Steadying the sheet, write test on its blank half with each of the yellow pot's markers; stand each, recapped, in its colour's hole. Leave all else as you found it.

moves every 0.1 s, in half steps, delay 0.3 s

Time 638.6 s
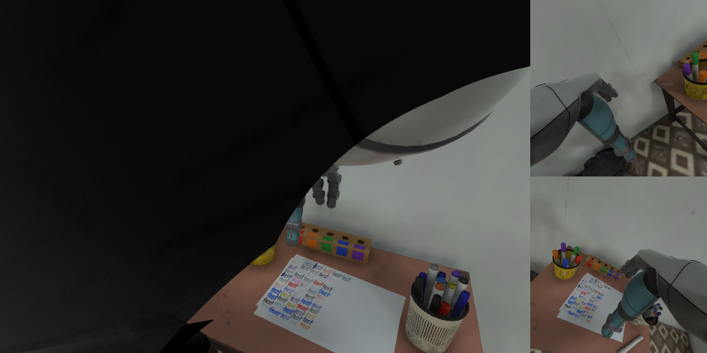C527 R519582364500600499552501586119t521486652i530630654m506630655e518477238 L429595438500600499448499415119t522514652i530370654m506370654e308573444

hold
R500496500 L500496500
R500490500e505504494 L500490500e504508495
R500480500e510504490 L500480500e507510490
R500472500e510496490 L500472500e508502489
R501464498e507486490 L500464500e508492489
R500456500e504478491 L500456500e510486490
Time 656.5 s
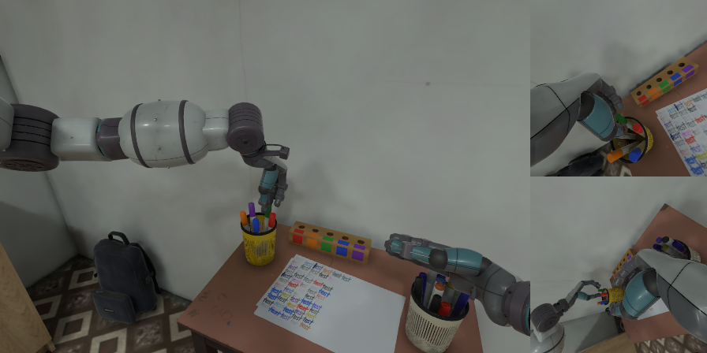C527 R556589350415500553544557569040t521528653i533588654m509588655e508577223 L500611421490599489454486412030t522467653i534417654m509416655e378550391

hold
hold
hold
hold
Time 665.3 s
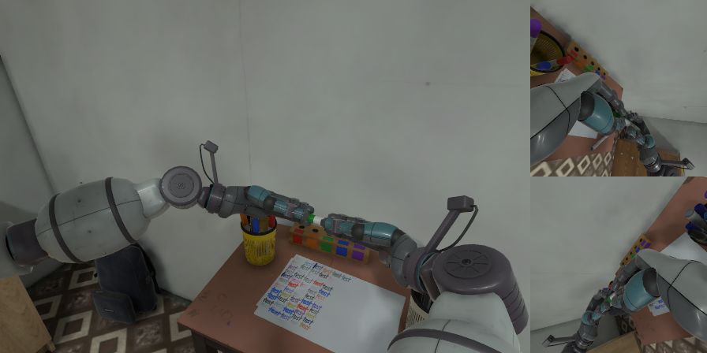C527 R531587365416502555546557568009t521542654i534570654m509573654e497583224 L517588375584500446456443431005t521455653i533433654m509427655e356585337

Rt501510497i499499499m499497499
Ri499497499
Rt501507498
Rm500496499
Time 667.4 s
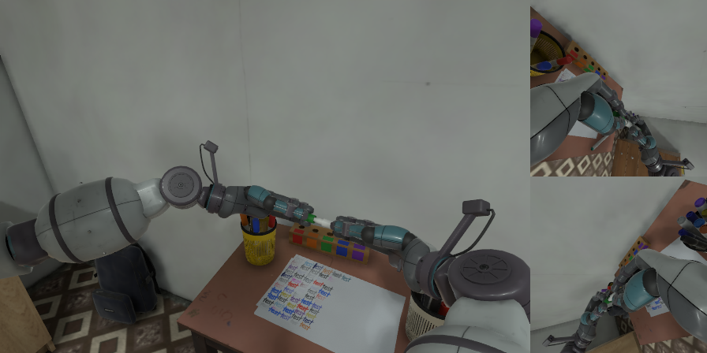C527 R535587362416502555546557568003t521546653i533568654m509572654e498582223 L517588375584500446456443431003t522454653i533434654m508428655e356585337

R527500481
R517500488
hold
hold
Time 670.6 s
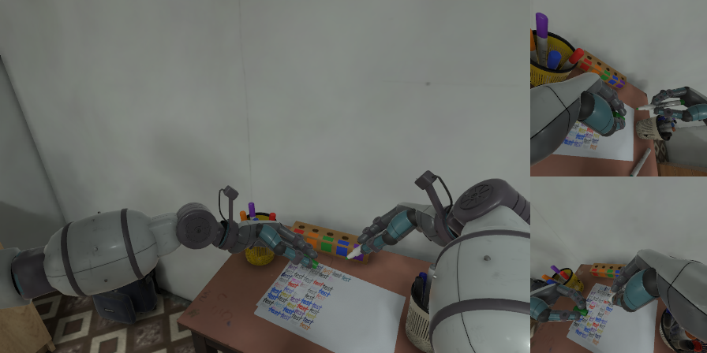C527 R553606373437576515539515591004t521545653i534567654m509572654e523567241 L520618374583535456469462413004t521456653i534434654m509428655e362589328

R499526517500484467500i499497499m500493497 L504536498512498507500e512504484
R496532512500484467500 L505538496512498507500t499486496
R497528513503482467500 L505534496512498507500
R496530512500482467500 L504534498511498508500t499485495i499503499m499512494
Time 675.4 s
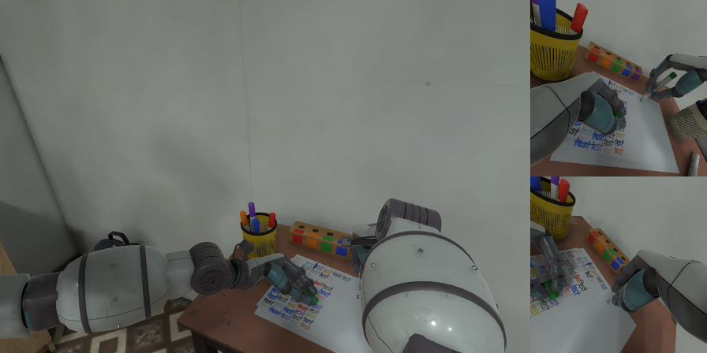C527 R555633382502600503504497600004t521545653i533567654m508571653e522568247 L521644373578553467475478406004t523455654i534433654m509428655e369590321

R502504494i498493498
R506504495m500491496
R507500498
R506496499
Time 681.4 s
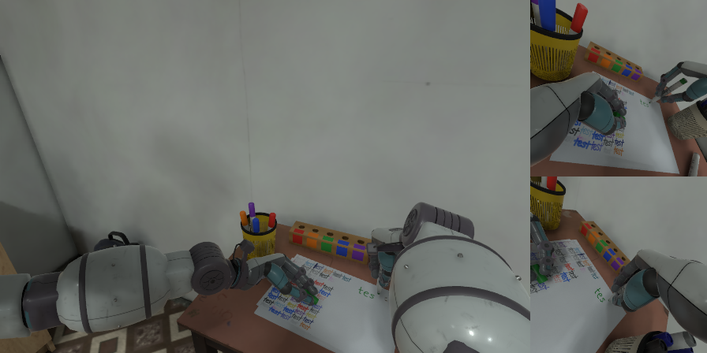C527 R565633377502600503504497600004t521545653i533567654m508571653e525565245 L521644373578553467475478406004t523455654i534433654m509428655e369590321

R498504489t501515495i498493497m500492496
R503504492
R506504495
R504498498
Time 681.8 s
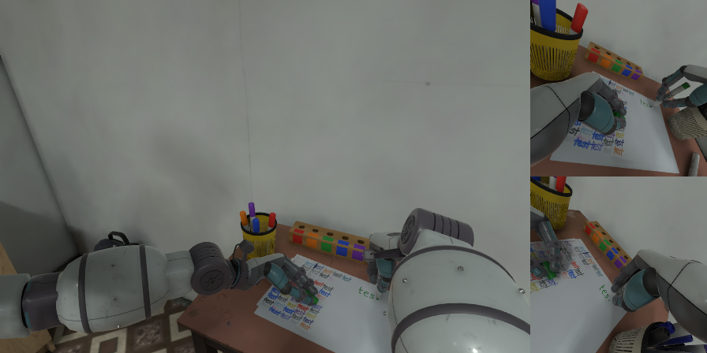C527 R563633374502600503504497600004t520545653i534567654m508571654e525566241 L521644373578553467475478406004t523455654i534433654m509428655e369590321

R502494501
R501494516t500511496i499495498m500493497
R500498530t500509497i499496498m500494497
R497506523m500494498
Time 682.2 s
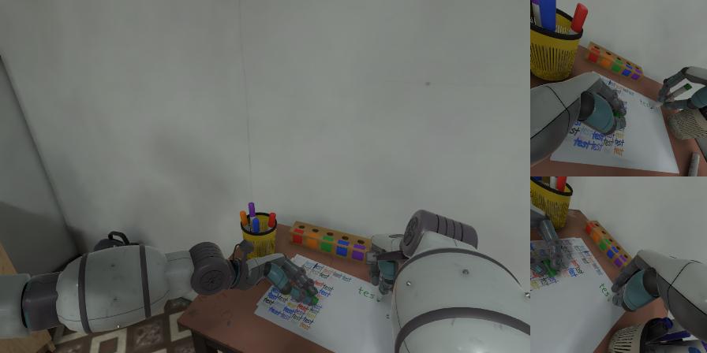C527 R563633373502600503504497600003t521545653i533567654m509571654e525566240 L521644373578553467475478406004t523455654i534433654m509428655e369590321

R501510508
R509506494i499496499
R514502488t500510497m500494497
R512498491t500512497i499495499m500493497
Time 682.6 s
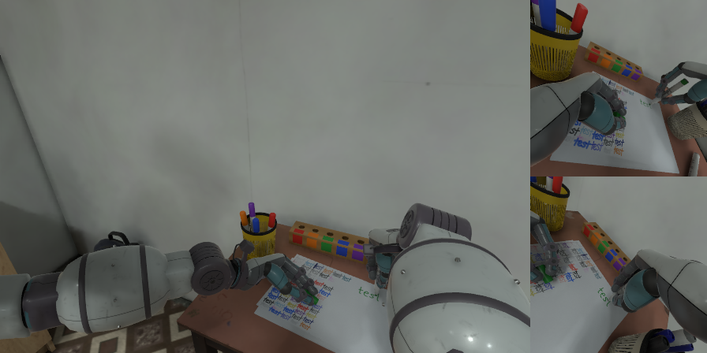C527 R563633377502600503504497600004t520545653i533567654m509571654e525566244 L521644373578553467475478406004t523455654i534433654m509428655e369590321

R504494498t501514496i499494498
R502494501t501512497
Rt500509497i499496498m500494497
hold
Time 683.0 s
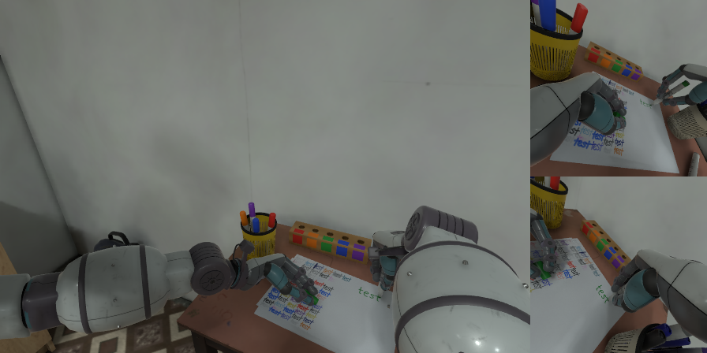C527 R565633375502600503505497600004t520545653i533567654m509571654e526565243 L521644373578553467475478406004t523455654i534433654m509428655e369590321

hold
R500498500 L500502500t500485495i498505498m499509496
R500492500 L500500500t500483494i498506498m499510496
R500482500501502506500 L500496500t501482494
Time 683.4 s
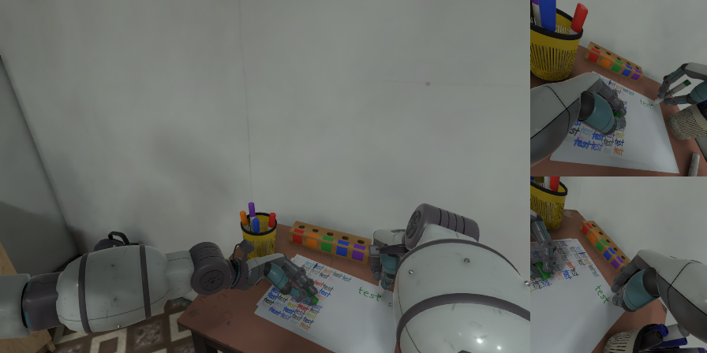C527 R565632375502600503504497600004t520545653i534567654m509571654e526565243 L521644373578553467475478406004t523455654i534433654m509428655e369590321

R500474497502506511500 L498492499
R498470496501510518500 L500490500t500488496i499504498m500508496
R495468494499514527500 L500486500
R496464492499516532500 L500480500497500498500
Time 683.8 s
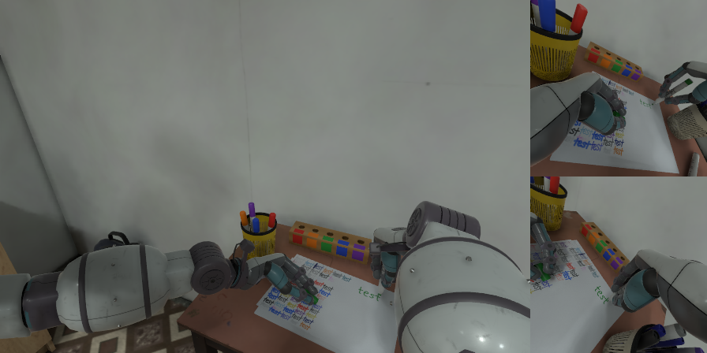C527 R565631375500600503505497600004t520545653i534567654m509571654e526565243 L521644373578553467475478406004t523454653i533433654m509428655e369590321

R496464492500516533500t501511497 L497474500492500497500
R494468491500518533500t501510497 L494468501491500496500
R494468491500518533500 L496462502489502494500e481494528
R494468491500518533500 L496460502488502493500e480492533
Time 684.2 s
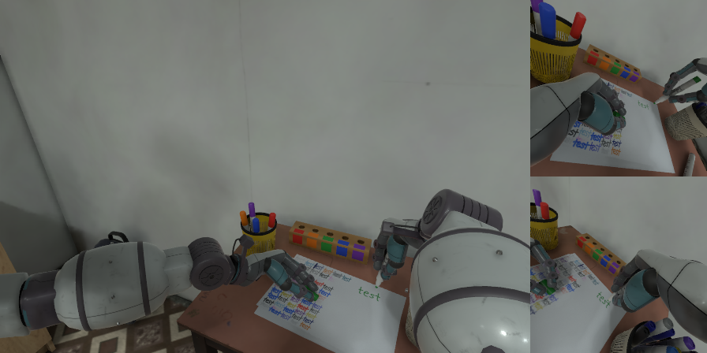C527 R564623374483599504515498599004t520545653i534567654m509571654e527564242 L521640373579552466475477406004t523455653i534433654m509427655e368590321

R493470490500518533500 L496458505488502493500t500487496i499505499m500509497e481492528
R491472488500516533500 L496462502488502493500t500488496i499504499e483494522
R493472487500516533500 L495460504488502493500e483494522
R493474487499518534500 L494460501488502493500m499509496e483494522
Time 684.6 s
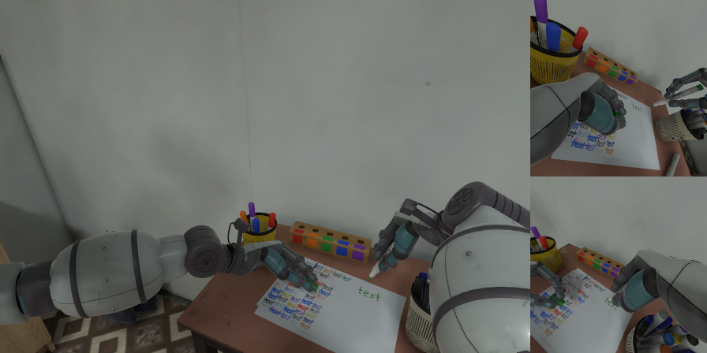C527 R562615372461592508528503596004t521545653i534567654m509571654e528564241 L520632374580546462473471408004t523455653i534433654m509427655e364589325

R491474486499518534500 L496458502489500494500e486494522
R490476487500516533500 L496462502489500494500e487494520
R488476486500516533500 L498458503488502493500e487494520
R487478485502518534500 L495460504488502493500e487494520
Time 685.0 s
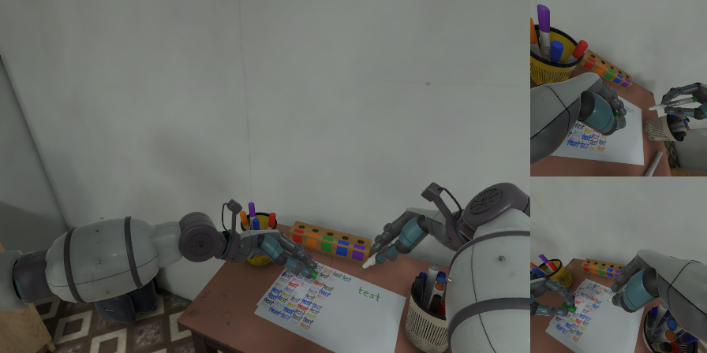C527 R559609370441580514538512592004t521545653i534567654m509571654e527565240 L519623374582538458471465411004t523455653i534433654m509427656e361588329

R484480485500518533500m499493497 L495460504488502493500
R484476485500518533500t501512496i498495498 L496460502488502493500
R484478485500518533500t501510497i498496499 L498458503488502493500
R481482483502516534500 L496462502488500493500
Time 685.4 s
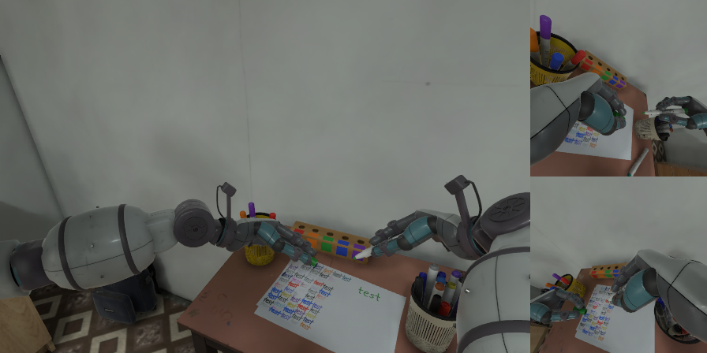C527 R556603367426563523545522586004t521545653i534567654m509571654e524567236 L519614374584531455469458414004t523455653i534433654m509427656e358587333

R481480483502516534500m500494497 L496460502488500493500
R478478483500516533500 L494460501489502494500
R475480483500518533500 L496460502489502494500
R474482485500518533500 L496460502488502493500
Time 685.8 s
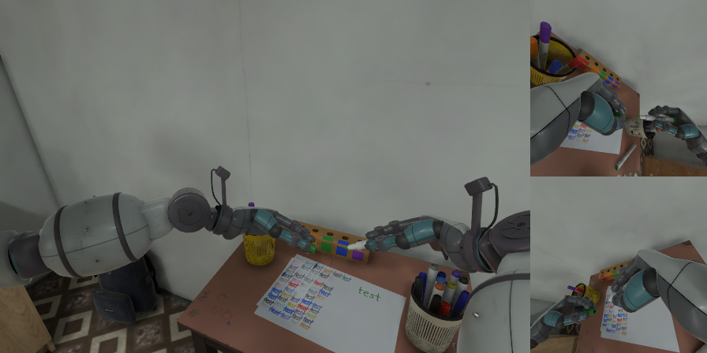C527 R552597364417544533550533580004t521545653i533568654m509571654e519571231 L518605375585523452466453419004t523455653i534433654m509427656e356586336

R472482484502516534500i499495498m500493497 L496462502488502493500
R474480485500516533500m500494497 L495462504488502493500
R475484486500516530500m500493497 L496464502489500494500
R481488488500512523500m500494497 L497472500494500495500
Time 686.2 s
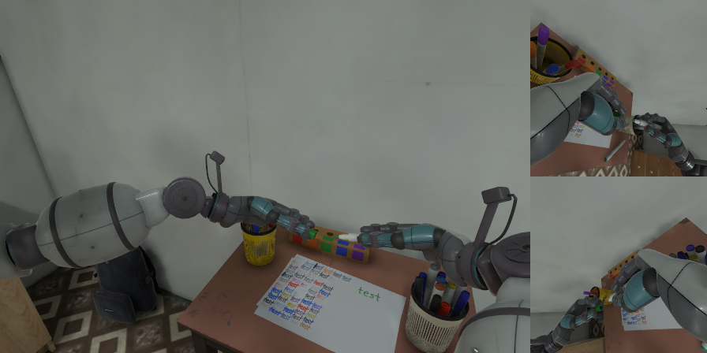C527 R547592361414524545550546573004t521545653i533568654m509571654e512575225 L517596375585514450463447423004t523455653i534433654m509427656e355585338

R486492492501506516500 L500482500495500496500
hold
R500500500500500503500
hold
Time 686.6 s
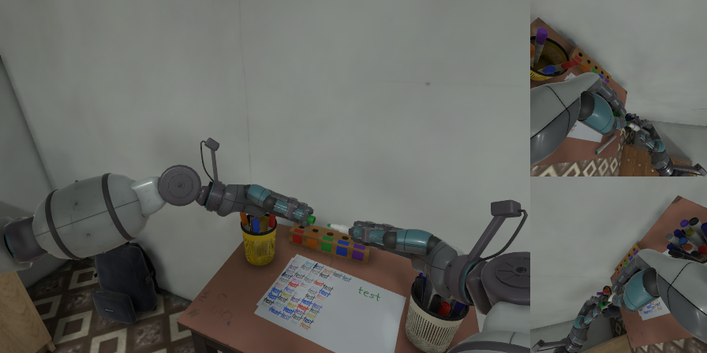C527 R542588359416506554548556568004t521545653i533567654m509571654e505579220 L516589375585507449461444427004t523455653i534433654m509427656e354585340

hold
R487504510505500504500
R476508522507500508500
R473508522m500493497
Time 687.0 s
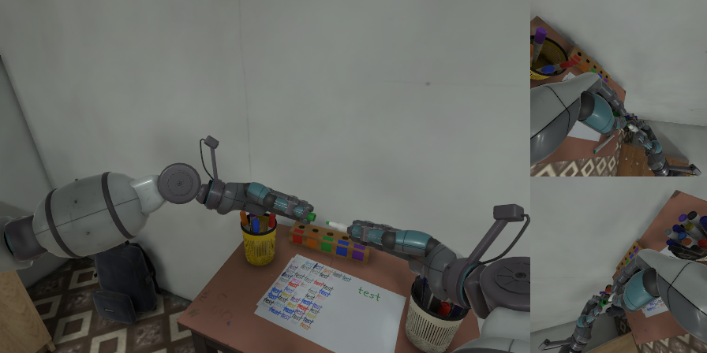C527 R542587358417502555546558567004t521545653i533567654m509571654e504579219 L516588376585506448460443428004t523455653i534433654m509427656e354585340

R479500517
R484498511
R484500508
R486500509
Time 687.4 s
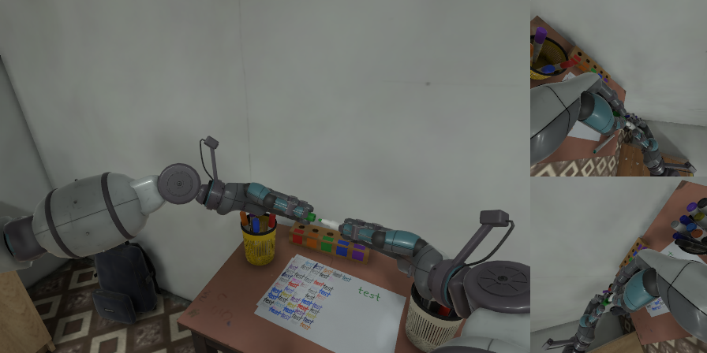C527 R538588362416498555544557569004t521545653i533567654m509571654e501581222 L516588376585506448460443428004t523455653i534433654m509427656e354585340

R486502509
hold
hold
hold
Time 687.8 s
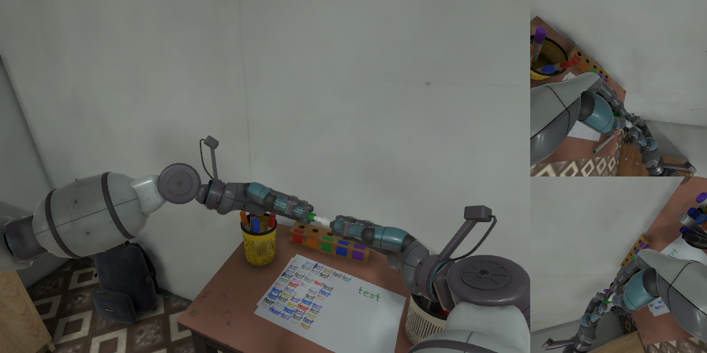C527 R534587364417498555544557569004t521545653i533567654m509571654e499581223 L516588375585506448460443428004t523455653i534433654m509427656e354585340

hold
hold
R494500505 Li499505498m500509496
R486500509
R486500509
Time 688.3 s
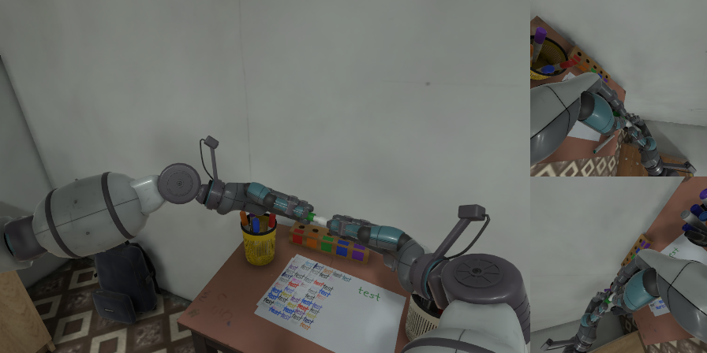C527 R533588364417498555544557569004t521545653i533567654m509571654e499582223 L516588375585506448460443428004t523455653i534433654m509427656e354585340

R487500507
R490498507
R490500507t501511497i499495498 Lt501486496m499510496
R487500507t502513496i499494498m499492496 Lt501484495i498505498
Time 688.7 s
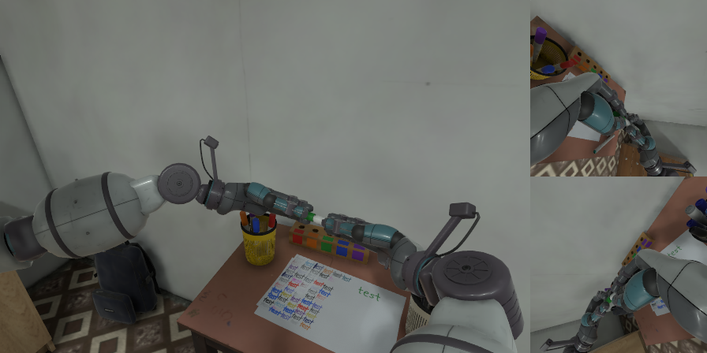C527 R531588366417498555544557569004t521545653i533567654m509571654e498582223 L516588376585506448460443428004t523455653i534434654m510427655e354585340

R486500509t502515496m499491496 Lt501482494i498506498m499511495
Rt502516495i498493498 Lt501481494i498507498m499512495
R491500506500500500500i498493497 L505498494
Rm499491496
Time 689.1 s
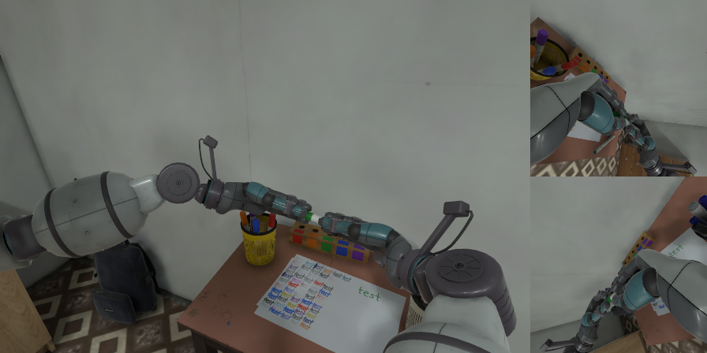C527 R530588367417498555544557569004t521545653i533567654m509571653e497582224 L516588376586506449461443428004t523455653i534434654m509428655e354584340

hold
R492500504
R500500500t502514496i498494498 L508500493t501483494i498506497m499511495
R505500496
R510500493 Lt501484495
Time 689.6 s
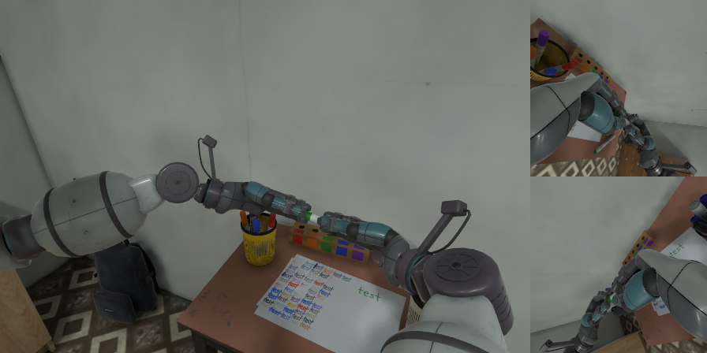C527 R529588367417498556545557569003t521545653i533567654m508571653e497583224 L515587376586506449461443428003t523454653i534434654m509428655e353584340

R514500491t502513496i499494498m500492497 Lt501485495m500510496
R513500493t501510497i499495498m500493497 Lt500487496i499505498m500509496
R508500496t501512496i499494497 Lt501486495i499506498m500510496
Rm500492496 Lt501485495
